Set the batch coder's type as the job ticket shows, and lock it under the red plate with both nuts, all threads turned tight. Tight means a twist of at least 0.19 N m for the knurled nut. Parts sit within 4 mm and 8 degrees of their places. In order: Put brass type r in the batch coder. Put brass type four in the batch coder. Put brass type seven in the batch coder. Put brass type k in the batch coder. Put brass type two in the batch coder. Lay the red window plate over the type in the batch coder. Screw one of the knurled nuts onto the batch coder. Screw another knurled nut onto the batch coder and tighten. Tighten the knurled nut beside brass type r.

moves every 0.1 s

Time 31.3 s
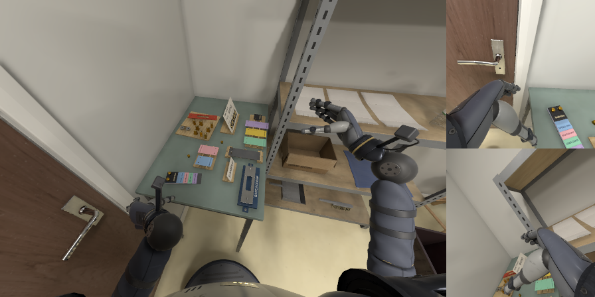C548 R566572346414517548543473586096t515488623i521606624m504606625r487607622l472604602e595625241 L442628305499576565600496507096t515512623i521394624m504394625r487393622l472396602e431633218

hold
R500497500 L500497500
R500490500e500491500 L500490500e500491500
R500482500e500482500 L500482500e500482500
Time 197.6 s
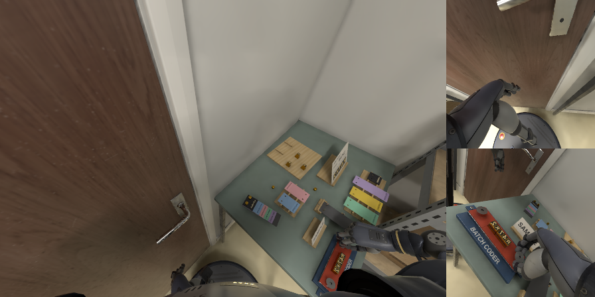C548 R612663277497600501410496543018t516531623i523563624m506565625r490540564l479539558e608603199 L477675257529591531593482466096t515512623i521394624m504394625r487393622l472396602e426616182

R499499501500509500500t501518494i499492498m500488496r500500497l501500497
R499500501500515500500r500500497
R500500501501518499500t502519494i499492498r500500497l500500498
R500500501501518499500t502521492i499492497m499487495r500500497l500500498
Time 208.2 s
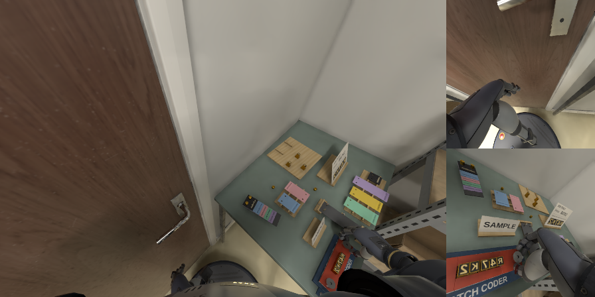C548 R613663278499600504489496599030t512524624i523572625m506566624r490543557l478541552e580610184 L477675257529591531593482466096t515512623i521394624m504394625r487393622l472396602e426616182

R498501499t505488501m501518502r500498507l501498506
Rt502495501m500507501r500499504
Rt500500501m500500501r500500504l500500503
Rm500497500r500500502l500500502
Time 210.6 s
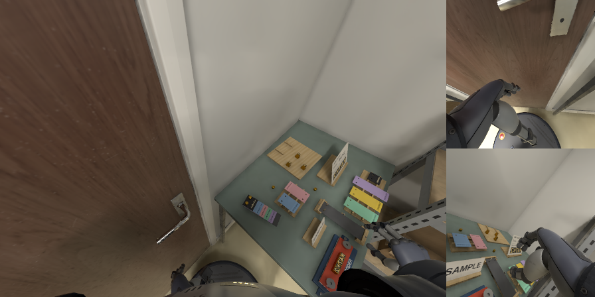C548 R613633277503577564504436577042t515518625i524575625m506576625r490540566l479539559e555605175 L477675257529591531593482466096t515512623i521394624m504394625r487393622l472396602e426616182

done
